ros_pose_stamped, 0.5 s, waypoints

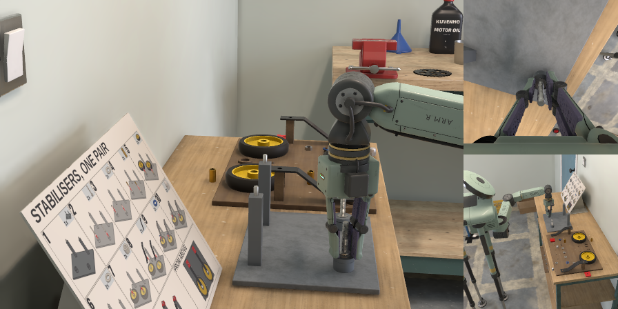R 693 291 54, -1 0 -100, -97 -24 1, 20. Base. Camera 859 1385 551, 2 -95 -30, -100 -2 0
pose: {position: {x: 0.6935, y: 0.2914, z: 0.0540}, orientation: {x: 0.787, y: -0.617, z: -0.001, w: 0.003}}
gripper: {position: 0.0202}
base: {forward: 0.0000, left: 0.0000, turn_left: 0.000}

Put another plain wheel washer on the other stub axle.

pose: {position: {x: 0.6932, y: 0.2915, z: 0.0760}, orientation: {x: 0.787, y: -0.617, z: -0.001, w: 0.002}}
gripper: {position: 0.0284}
